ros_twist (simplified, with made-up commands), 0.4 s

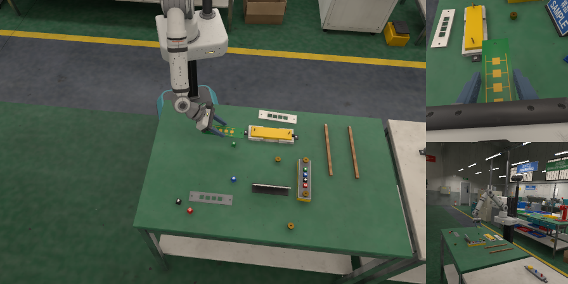R 647 74 95, 27 72 -64, 94 -35 0, 53. Base. Camera 1420 -135 1206, -54 12 -83, 20 98 0

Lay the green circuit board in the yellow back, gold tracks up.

twist: {linear: {x: 0.015, y: 0.230, z: -0.001}, angular: {x: 0.02, y: 0.00, z: 0.05}}
gripper: {position: 0.043}
cmd_vel: {linear: {x: 0.000, y: 0.000}, angular: {z: 0.000}}
